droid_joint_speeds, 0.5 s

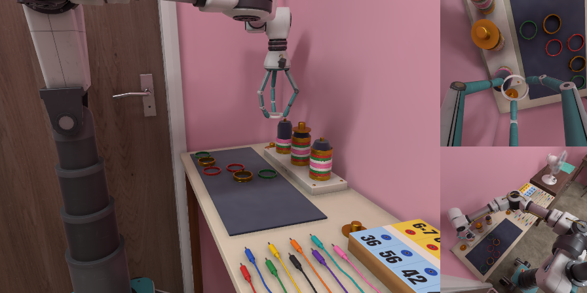R joints 85 2 -95 74 86 -84 -65, 614 116 164, 0 0 -100, -73 68 0, 53, tips 0 -30 199, 30 18 199, -29 17 199. Torso joints 429. Base. Camera 170 -869 416, 23 92 -32, 97 -25 -4

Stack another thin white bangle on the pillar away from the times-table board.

[-0.02, -0.05, 0.01, -0.16, -0.01, 0.00, -0.07, 0.78, 0.000, 0.000, 0.000, -0.003, 0.000, 0.000, 0.002, 0.002, -0.001, 0.000, 0.000, 0.000, 0.000]
